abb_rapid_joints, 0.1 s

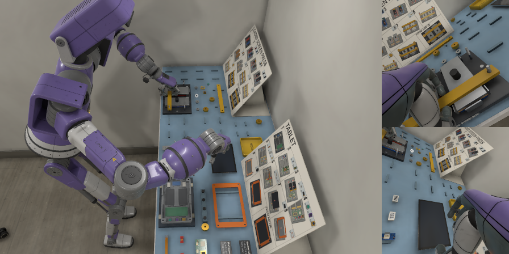R joints 86 46 -73 87 89 -54 -27, 551 -146 123, 0 0 -100, 51 86 0, 36, tips 15 11 112, 15 82 114, 6 43 74, -10 40 66. L joints -4 79 -16 128 16 -45 69, 349 316 25, 0 -1 -100, -100 -1 0, 13, tips 18 -27 107, 18 -65 109, 6 -44 63, -10 -42 56. Torso joints 476. Base. Camera 429 -907 1112, 2 68 -74, 100 -2 0
T_ROB_R: MoveAbsJ [86.3,46.5,-73.2,86.9,89.3,-54.0,-26.7], vmax, fine, tool0;
T_ROB_R: g_MoveTo 36.3;
T_ROB_R: Set_thumb [14.8,11.5,112.2];
T_ROB_R: Set_index [15.3,82.2,113.6];
T_ROB_R: Set_middle [6.0,43.4,74.3];
T_ROB_R: Set_ring [-10.2,40.0,65.9];
T_ROB_L: MoveAbsJ [-4.3,79.1,-16.2,128.4,16.4,-44.9,68.6], vmax, fine, tool0;
T_ROB_L: g_MoveTo 12.9;
T_ROB_L: Set_thumb [17.7,-27.0,106.9];
T_ROB_L: Set_index [18.4,-65.4,108.5];
T_ROB_L: Set_middle [6.3,-44.5,63.2];
T_ROB_L: Set_ring [-9.9,-42.2,56.0];
Set_torso [476.1];
Set_base [0.0,0.0,0.0];

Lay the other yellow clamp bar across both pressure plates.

T_ROB_R: Set_thumb [14.8,11.4,112.2];
T_ROB_R: Set_index [14.6,82.0,113.0];
T_ROB_R: Set_middle [6.0,43.4,74.4];
T_ROB_R: Set_ring [-10.2,40.1,65.2];
T_ROB_L: MoveAbsJ [-5.5,81.4,-14.8,129.7,16.9,-45.0,70.4], vmax, fine, tool0;
T_ROB_L: g_MoveTo 11.6;
T_ROB_L: Set_thumb [16.9,-26.8,106.9];
T_ROB_L: Set_index [17.4,-65.4,107.5];
T_ROB_L: Set_middle [6.3,-42.4,70.2];
T_ROB_L: Set_ring [-9.9,-40.2,62.0];
